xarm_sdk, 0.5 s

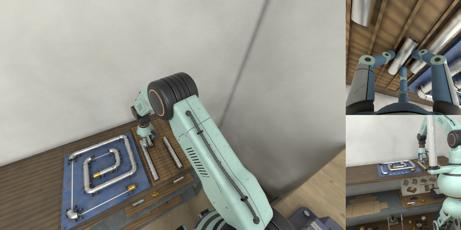R 541 94 826, 0 0 -100, -1 100 0, 43, tips 0 -29 147, 26 14 147, -26 15 147. Base. Camera 45 173 1529, 63 -32 -71, -45 -89 0
arm.set_servo_cartesian([541.3, 94.4, 825.9, -179.9, 0.1, -179.4])
arm.set_gripper_position(257)
arm.move_thumb(0.0, -29.4, 147.0)
arm.move_index(25.7, 14.4, 146.5)
arm.move_middle(-25.6, 15.1, 146.6)
base.move(0.0, 0.0, 0.0)

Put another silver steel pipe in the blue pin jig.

arm.set_servo_cartesian([541.4, 94.5, 825.2, -180.0, 0.1, -179.4])
arm.set_gripper_position(37)
arm.move_thumb(0.0, -12.7, 142.2)
arm.move_index(7.9, 4.0, 139.7)
arm.move_middle(-7.2, 4.0, 139.8)
